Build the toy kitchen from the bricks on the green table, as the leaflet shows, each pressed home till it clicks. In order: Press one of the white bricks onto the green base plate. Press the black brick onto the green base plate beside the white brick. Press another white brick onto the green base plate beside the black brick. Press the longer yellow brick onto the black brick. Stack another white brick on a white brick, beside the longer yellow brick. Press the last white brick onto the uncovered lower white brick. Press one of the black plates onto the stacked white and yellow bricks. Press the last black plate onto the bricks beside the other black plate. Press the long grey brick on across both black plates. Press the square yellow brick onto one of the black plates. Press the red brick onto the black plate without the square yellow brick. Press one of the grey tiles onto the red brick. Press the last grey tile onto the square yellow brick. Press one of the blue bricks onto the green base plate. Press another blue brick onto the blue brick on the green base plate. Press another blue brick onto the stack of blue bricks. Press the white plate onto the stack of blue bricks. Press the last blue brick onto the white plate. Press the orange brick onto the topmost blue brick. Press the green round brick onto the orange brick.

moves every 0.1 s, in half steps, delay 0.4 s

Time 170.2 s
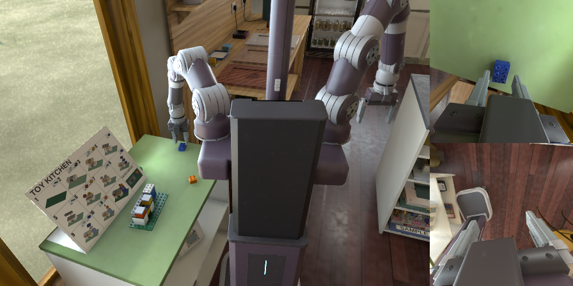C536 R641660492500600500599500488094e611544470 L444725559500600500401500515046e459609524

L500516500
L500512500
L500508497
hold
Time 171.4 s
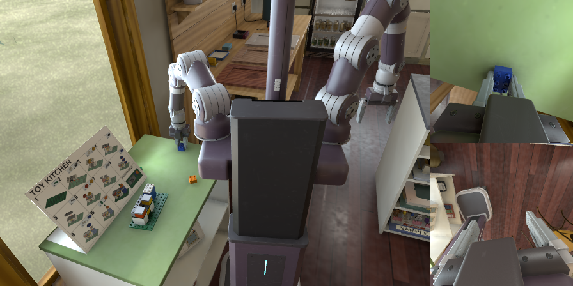C536 R641660492500600500599500488094e611544470 L444733559500600500401500516030e459616525

L489478464
L483476443500502500500
L477472421
L470470406500502500500
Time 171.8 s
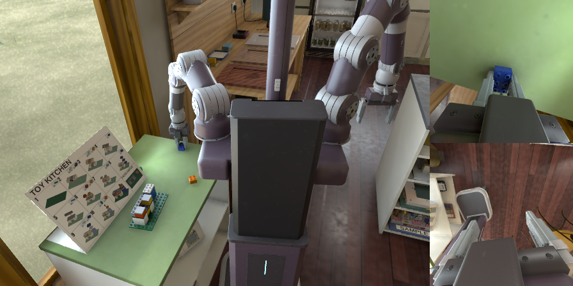C536 R641660492500600500599500488094e611544470 L444731558500600500401500516030e459614525

L468468402
L468468402498502499500
L465468402
L465470402497502500500
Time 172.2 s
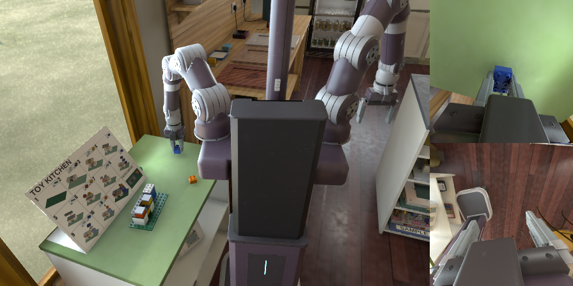C536 R641660492500600500599500488094e611544470 L439725542500600501402500518030e453604517

L467472401497504500500
L468474399e471470431
L468476399500502500500e476478428
L469480397
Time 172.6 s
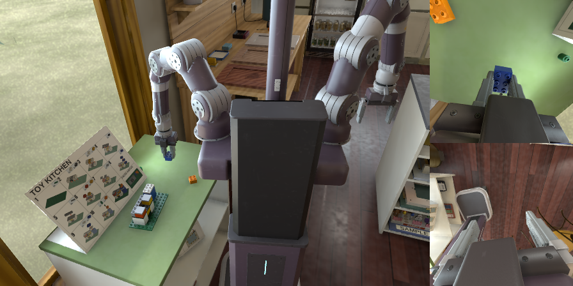C536 R641660492500600500599500488094e612544470 L431718521500600501402500519030e446595505

L471484399497502500500
L475488397497504500500
L475490402
L479494410
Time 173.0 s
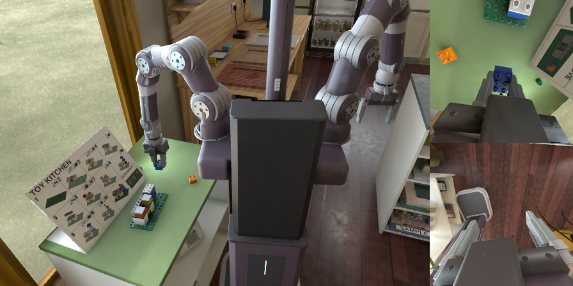C536 R641660492500600500599500488094e612544471 L425714502500600501402500521030e441590493

L484498431
L489502454
L494502478
L498500493499502502500
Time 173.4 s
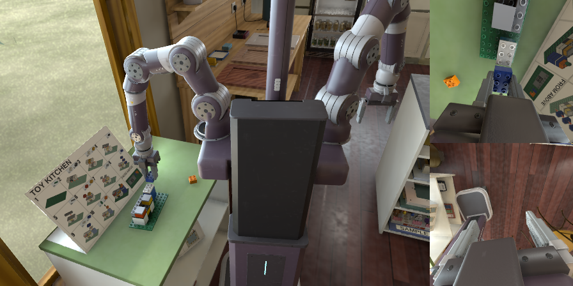C536 R641660492500600500599500488094e612544471 L419711478500600501403500523030e435586473

hold
L502500501500500500500
hold
L500498500
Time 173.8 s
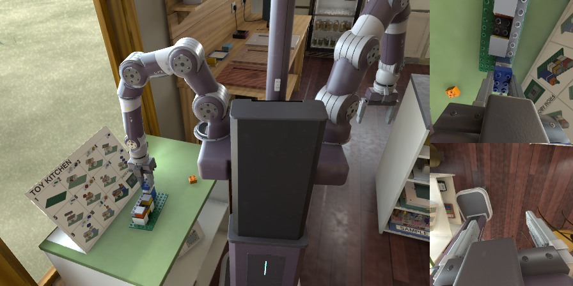C536 R641660492501600500599500488094e612544471 L417712472500600500403500523030e434587469

hold
hold
hold
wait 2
L502500501
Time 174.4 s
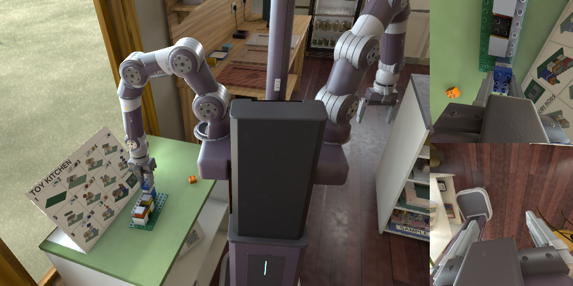C536 R641660492501600500599500488094e612544471 L417712472500600500403500523030e434587469

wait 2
L500498500
hold
L500502500
L500506500
L501510498
L501514498
L500518500
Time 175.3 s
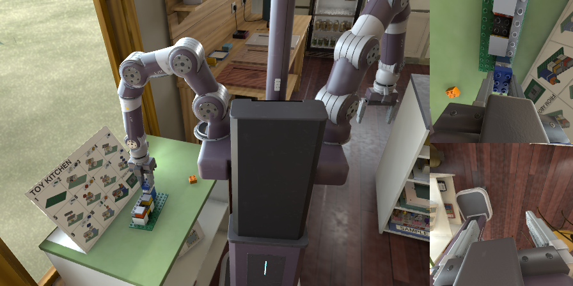C536 R641660492501600500599500488094e612544471 L417712472500600500403500523030e434587469

L503522500
L503526500
L503526500
L503520500
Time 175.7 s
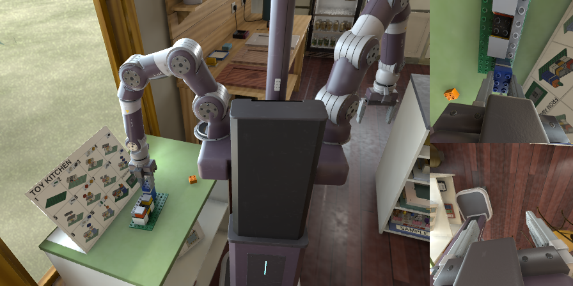C536 R641660492500600500599500488094e612544471 L417715472500600500403500523030e432590469

L500510500
L500504500
L500502500
hold
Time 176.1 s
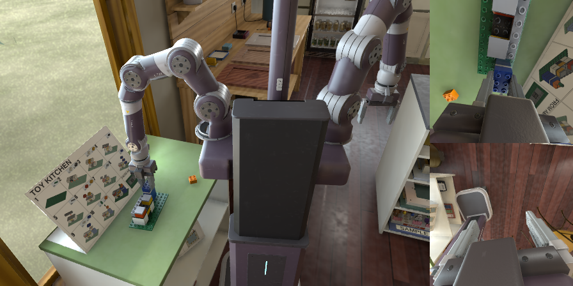C536 R642661492500600500599500488094e612544471 L417715472499600500403499523030e432590470

hold
L500502500500500500511
hold
hold
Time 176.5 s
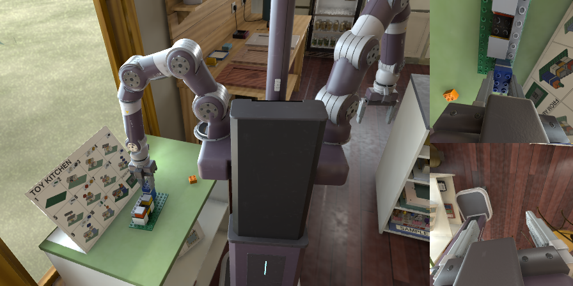C536 R641660492500600500599500488094e612544471 L417715472500600500403500523030e432590469

hold
L500488500
L500472500
L506466502
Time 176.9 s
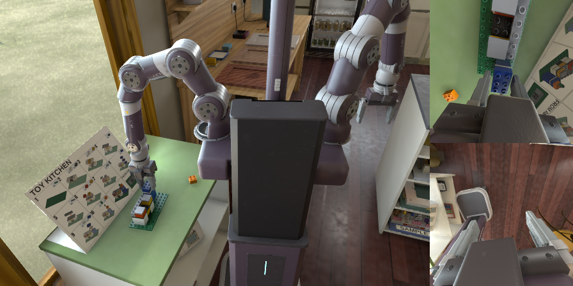C536 R641660492501600500599500488094e612544471 L417716472500600500403500523041e432590469

L511472506500504500500
L522480514500512500500
L540482527501524498500
L554488535500532497505
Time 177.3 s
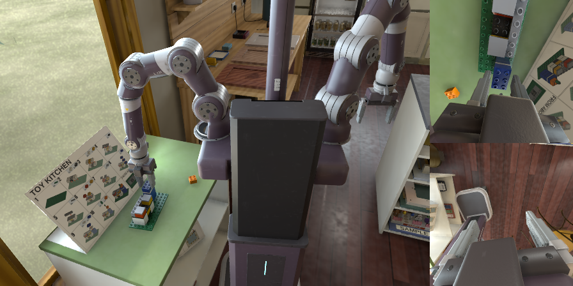C536 R641660492501600500599499488094e612544471 L417712472499600500403499523041e433587469

L555496536498536499500e531494533
L554506535500536500500e529504531
Re500502500 L549516531500536500500e525512531
Re503498502 L546524529501538498500e524522528
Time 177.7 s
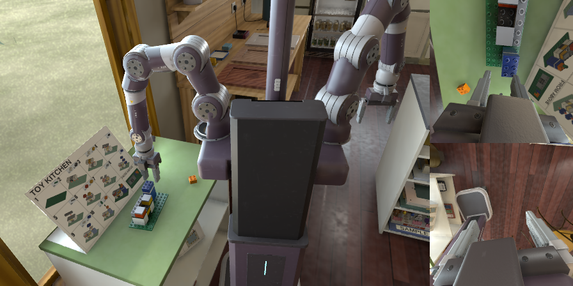C536 R641660492501600500599499488094e612544471 L425707477500600500408500539044e438581474

Re505498504 L545530526500536500500e527528525
L544532525500536500500
L542532524500536500500
L545532523503536500500
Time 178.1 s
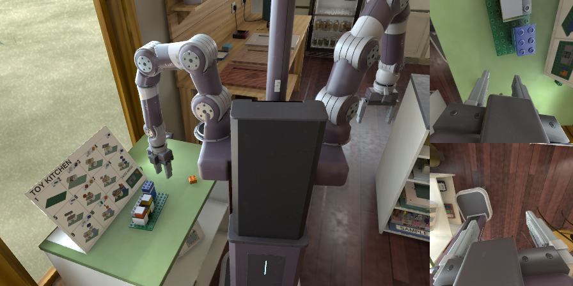C536 R641660492501600500599499488094e611544470 L436710485500600499422500563046e446584480

L548530526503538500500
L553528526501536498500e516524542
L555526526500536500500e508522560
L552526521500532500500e505522564
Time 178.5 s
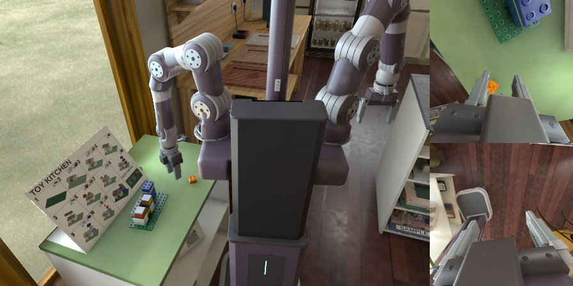C536 R641660492500600500599500488094e612544471 L446717490500600500442500582046e454591485

L540522517500524500500e510522550
L526514512503514500500e510516530
L512506504501506498500
hold
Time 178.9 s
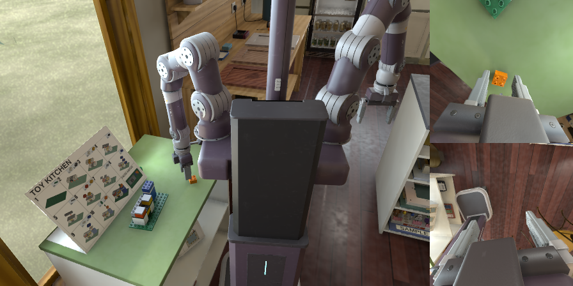C536 R641660492500600500599500488094e612544471 L456722495500600499464501593046e457595492

hold
hold
hold
L498512499502502501500e492514507
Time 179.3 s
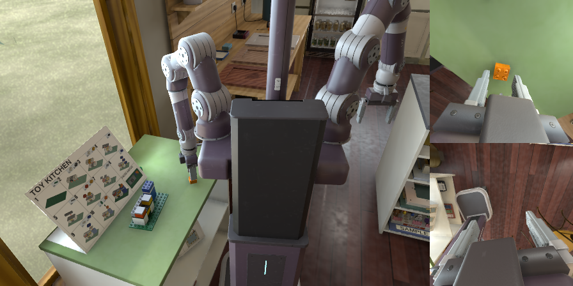C536 R641660492500600500599500488094e612544471 L461725498500600499473501596046e459598500

L498524499e486526515
L500524500
L500518500
L500516497
